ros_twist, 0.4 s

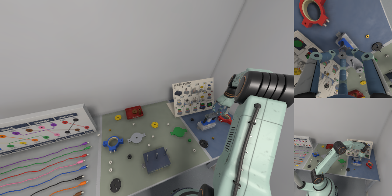R 352 -474 158, -1 1 -100, -31 95 1, 20, tips 0 -20 146, 15 8 146, -14 8 147. Base. Camera 52 183 700, 73 -24 -64, -32 -95 0

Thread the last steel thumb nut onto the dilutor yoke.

twist: {linear: {x: 0.000, y: -0.002, z: 0.000}, angular: {x: -0.03, y: 0.01, z: -2.06}}
gripper: {position: 0.005}
thumb: {thumb_x: 0.000, thumb_y: 0.004, thumb_z: -0.002}
index: {index_x: -0.006, index_y: -0.005, index_z: -0.005}
middle: {middle_x: 0.006, middle_y: -0.005, middle_z: -0.006}
cmd_vel: {linear: {x: 0.000, y: 0.000}, angular: {z: 0.000}}
